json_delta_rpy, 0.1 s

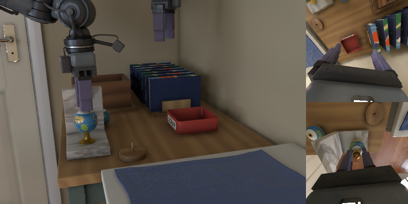R 273 54 119, 0 0 -100, 66 -76 0, 32. L 399 311 260, 0 0 -100, 0 100 0, 94. Base. Camera 650 -562 312, -31 91 -27, 95 31 -2

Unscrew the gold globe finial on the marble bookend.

{"right": {"grip": 0.00}}
